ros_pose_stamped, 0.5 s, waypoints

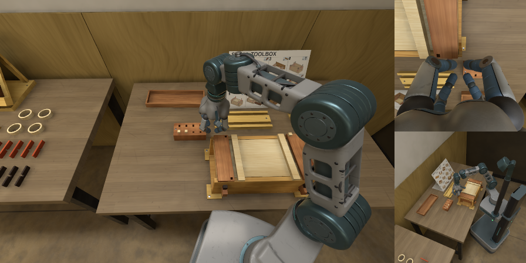R 428 294 989, 0 1 -100, 37 93 1, 27, tips 0 -23 158, 23 0 157, 0 23 158, -24 0 157. Base. Head 22 54. Camera 8 190 1543, 54 22 -81, 37 -93 0
pose: {position: {x: 0.4281, y: 0.2940, z: 0.9890}, orientation: {x: -0.186, y: -0.983, z: -0.003, w: 0.001}}
gripper: {position: 0.0275}
thumb: {thumb_x: 0.0000, thumb_y: -0.0233, thumb_z: 0.1576}
index: {index_x: 0.0233, index_y: 0.0000, index_z: 0.1574}
middle: {middle_x: 0.0000, middle_y: 0.0232, middle_z: 0.1578}
ring: {ring_x: -0.0235, ring_y: 0.0000, ring_z: 0.1573}
base: {forward: 0.0000, left: 0.0000, turn_left: 0.000}
head: {pan: 0.383, tilt: 0.943}

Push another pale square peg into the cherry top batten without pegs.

pose: {position: {x: 0.4475, y: 0.4032, z: 0.9550}, orientation: {x: -0.186, y: -0.983, z: -0.005, w: -0.002}}
thumb: {thumb_x: 0.0000, thumb_y: -0.0232, thumb_z: 0.1575}
index: {index_x: 0.0232, index_y: 0.0000, index_z: 0.1574}
middle: {middle_x: 0.0000, middle_y: 0.0233, middle_z: 0.1577}
ring: {ring_x: -0.0231, ring_y: 0.0000, ring_z: 0.1573}
